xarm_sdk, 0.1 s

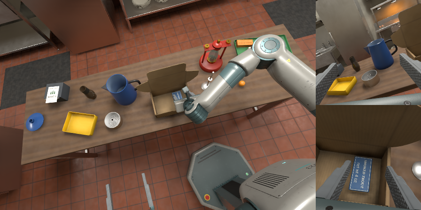R 595 84 128, 62 -15 -77, -25 -97 -1, 72. L 339 493 269, 98 -18 -7, -20 -94 -26, 128. Base. Camera 335 275 911, 33 -6 -94, -46 -88 -11
right.set_servo_cartesian([595.2, 83.6, 127.6, -179.6, -39.3, -14.5])
right.set_gripper_position(477)
left.set_servo_cartesian([339.3, 493.0, 268.7, -104.8, -74.2, -86.3])
left.set_gripper_position(850)
base.move(0.0, 0.0, 0.0)

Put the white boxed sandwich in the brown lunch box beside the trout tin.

right.set_servo_cartesian([581.9, 25.1, 162.3, -179.4, -37.3, -15.6])
left.set_servo_cartesian([339.3, 492.5, 268.5, -104.9, -74.1, -86.3])
base.move(0.1, 0.1, 0.0)
